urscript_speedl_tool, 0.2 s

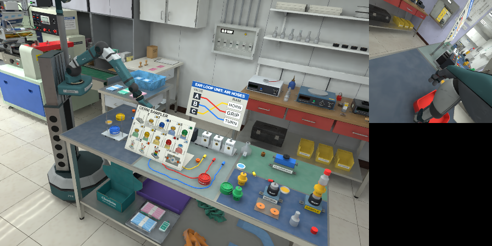R -211 858 1701, 0 100 0, 94 0 -33, 80, tips 15 0 125, 24 94 125, 6 94 125. Base. Camera 1786, 4 47 88, 100 -9 0

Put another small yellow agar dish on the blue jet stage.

speedl(in_tool([-0.122, 0.196, 0.031, 0.02, -0.02, 0.15]), a=5)
rq_move(44)
set_thumb([0.000, 0.000, 0.000])
set_index([0.000, 0.000, 0.000])
set_middle([0.000, 0.000, 0.000])
set_base([0.000, 0.000, 0.00])
